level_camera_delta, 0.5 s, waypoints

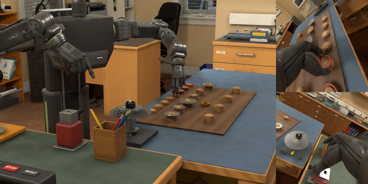R -190 309 1379, 15 96 26, 87 0 -49, 60, tips 13 -10 103, 13 89 104, 5 37 62, -8 34 55, -18 33 50. L 170 517 1948, 0 100 0, 4 0 100, 38, tips 13 -13 105, 20 -64 105, 5 -63 105, -9 -34 54, -18 -33 49. Base. Camera 557, 0 26 97, 100 1 0

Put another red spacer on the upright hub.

R500500499500500500499t500500500i500500500m500500499r500500500l500500500 L429447320500489500497t500498500i500501500m500501500r500500500l500500500
